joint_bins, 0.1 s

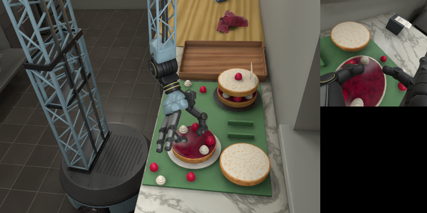R joints 28 76 1 109 20 -52 77, 633 -378 111, 48 -55 -69, -62 -77 18, 45, tips 0 -36 158, 30 122 159, 0 32 160, -30 121 159. Torso joints 906. Camera 792 -1129 955, -25 70 -67, 96 26 -8

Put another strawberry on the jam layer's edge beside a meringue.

138 128 125 132 108 124 133 74 128 128 128 128 128 128 128 128 128 128 128 128 128
